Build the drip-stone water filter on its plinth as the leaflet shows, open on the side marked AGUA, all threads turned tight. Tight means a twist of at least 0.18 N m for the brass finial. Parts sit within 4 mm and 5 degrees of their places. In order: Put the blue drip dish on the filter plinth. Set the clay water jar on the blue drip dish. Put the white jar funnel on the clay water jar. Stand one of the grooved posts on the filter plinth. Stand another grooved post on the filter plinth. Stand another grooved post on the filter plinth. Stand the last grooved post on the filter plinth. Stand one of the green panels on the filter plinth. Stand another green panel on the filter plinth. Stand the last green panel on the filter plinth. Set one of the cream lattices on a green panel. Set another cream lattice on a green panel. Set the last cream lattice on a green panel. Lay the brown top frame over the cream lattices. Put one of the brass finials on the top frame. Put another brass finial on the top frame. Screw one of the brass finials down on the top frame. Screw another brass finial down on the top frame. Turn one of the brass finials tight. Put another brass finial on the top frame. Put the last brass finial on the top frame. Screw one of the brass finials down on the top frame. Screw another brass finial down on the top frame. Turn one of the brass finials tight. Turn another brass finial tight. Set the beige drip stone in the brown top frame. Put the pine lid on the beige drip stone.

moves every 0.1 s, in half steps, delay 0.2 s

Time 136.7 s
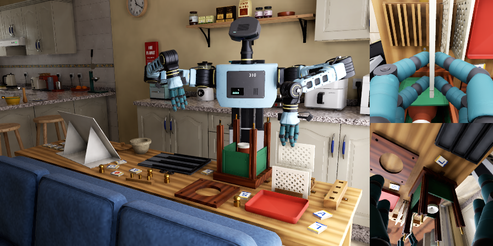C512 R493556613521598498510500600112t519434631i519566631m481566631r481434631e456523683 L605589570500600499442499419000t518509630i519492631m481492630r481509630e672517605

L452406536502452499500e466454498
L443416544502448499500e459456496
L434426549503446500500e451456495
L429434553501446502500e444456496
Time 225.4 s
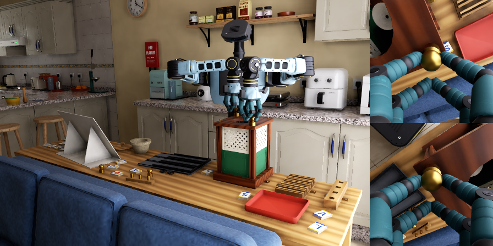C512 R556566631500600500541500409019t519483630i519518631m481505626r481494626e488518665 L566566575500600500546500411018t519517630i519482630m481495626r481505626e632516613

R496500514500558500500i500460475r500525483 L497498503500486500500t500501500i500499500m500499500r500501500
R496500520500590500500 L498498501500484500500t500503500i500497500m500497500r500503500
R497498521500612500500 L498498501500486500500t500504500i500495500m500494501r500506501
R501498523500624500500t500527486m500475482 L500498503500490500500t499509500i500490500m500485503r500514503
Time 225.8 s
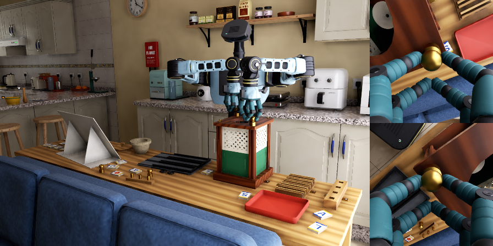C512 R556566632500600500532500405019t518484630i519518631m481504626r481494626e488517665 L566566575500600500548500412020t519518630i519482630m481494626r481506626e632516613

R506498522502628499500 Lt499509501i500493501m500484504r500516504
R508496522500630500500e502476506 Lt499506501m500486503r500513503
R511496519500628500500e505472506 Lt500500501r500508502
R514496517500620500500 Lt500498500m500495501r500505501
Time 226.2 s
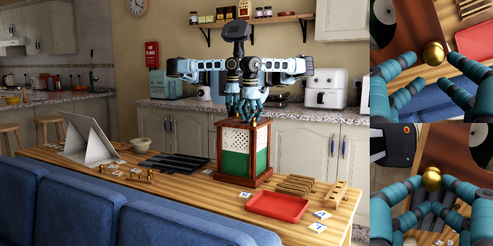C512 R556567635500600500462500408019t518484630i519518631m481504626r481495626e487515666 L565566575500600500554500416038t519528630i519473631m481482629r481518629e632516613

R513496512499606498500
R512496508499586498500
R509496508499568498500
R508496506500558500500 Lm500499500
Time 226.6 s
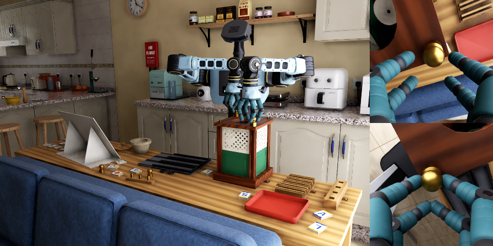C512 R558567638499600500411500454019t518484630i519518631m481504626r481495626e488511667 L565566575500600500554500416040t519528631i519472631m481474631r481526631e632516613

R510496505500554500500
R508496503500554500500
R508496503499554498500
R507496502499554498500
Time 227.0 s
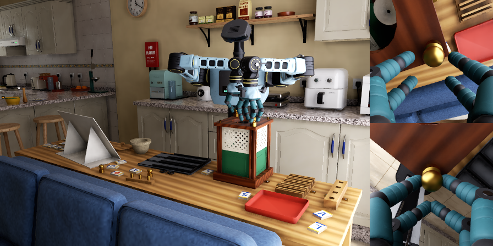C512 R560567638499600500400499490019t518484630i519518631m481504626r481495626e490509667 L565566575500600500554500416040t519528631i519472631m481473631r481527631e632516613

R507496502499552498500
R507496502500552500500
R508496501498552501500
R508496501498554501500
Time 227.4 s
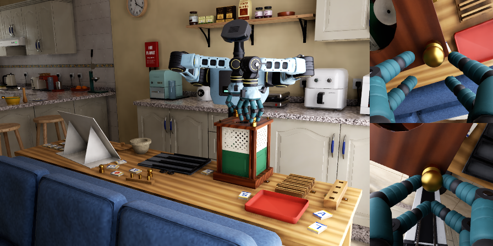C512 R562567638500600500402500522019t518484630i519518631m481504626r481495626e491507667 L565566575500600500554500416040t519528631i519472631m481473631r481527631e632516613

R507496499497554500500
R507496499499554498500
R504496499499552498500e510484502
R506496498500552500500
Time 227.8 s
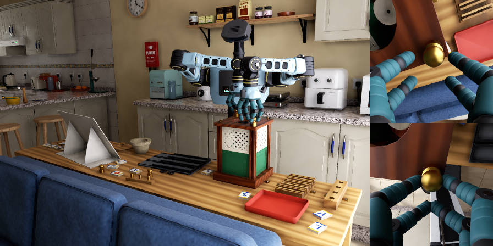C512 R563567637499600500412499547019t518484630i519518631m481504626r481495626e493506667 L565566575500600500554500416040t519528631i519472631m481473631r481527631e632516613

R506496498500552500500
R506496498498554501500
R503496497498554501500
R503496497497554500500
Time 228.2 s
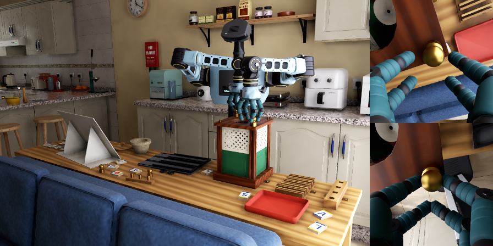C512 R564567636500600501433499574019t518483630i519518631m481504626r481495626e495503667 L565566575500600500554500416040t519528631i519472631m481473631r481527631e632516613

R502496496499554498500
R502496496500554500500
R502496496500554500500
R500496497498552501500
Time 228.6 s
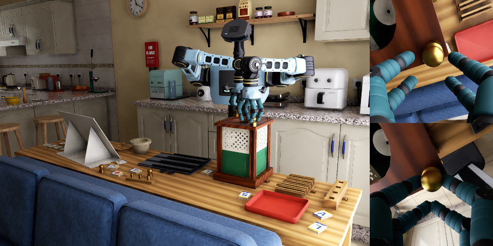C512 R565567635500600500455500590019t518483630i519518631m481504626r481495626e496501667 L566566575500600500554500416040t519528631i519472631m481473631r481527631e632516613

R500496497498550501500
R499496498498540501500
R497494500500530500500
R500498506500490500500t501526487i499460474
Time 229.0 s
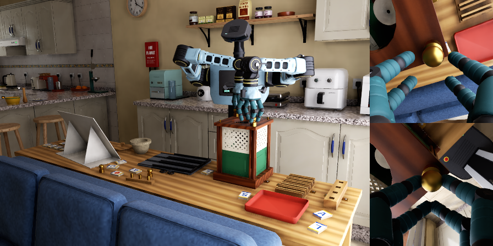C512 R565567634500600500488500599019t518483630i519518631m481504626r481495626e498500668 L566566575500600500554500416040t519528631i519472631m481473631r481527631e632516613

hold
hold
hold
R498498504
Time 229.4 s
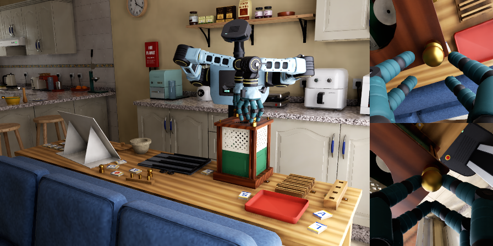C512 R566567633500600501494499600019t518483630i519518631m481504626r481495626e498500667 L566566575500600500554500416040t519528631i519472631m481473631r481527631e632516613

R498496504500504500500
R497494503497514500500
R497494503497522500500
R496494501497528500500
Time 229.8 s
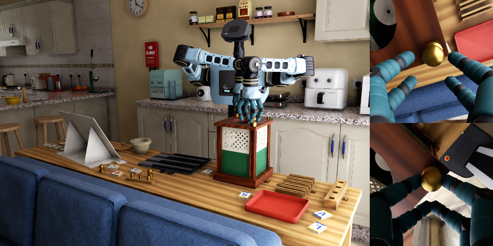C512 R566567634500600501491499600019t519483630i519518631m481504626r481495626e498500667 L566566575500600500554500416040t519528631i519472631m481473631r481527631e632516613

R497494503498526501500
R498494501500518500500
hold
hold
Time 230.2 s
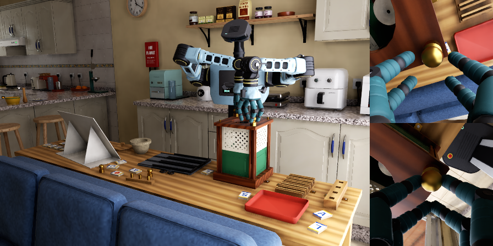C512 R565567633500600500505500600019t518483630i519518631m481504626r481495626e498499668 L566566575500600500554500416040t519528631i519472631m481473631r481527631e632516613

hold
R498494504498508501500
R498494504498512501500
R497494503498516501500
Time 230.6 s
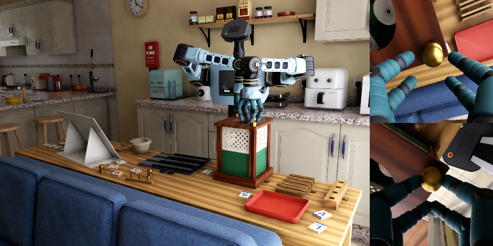C512 R565567633500600500507500600019t518483630i519518631m481504626r481495626e498499668 L565566575500600500554500416040t519528631i519472631m481473631r481527631e632516613

R497494503500518500500
hold
hold
R498494504
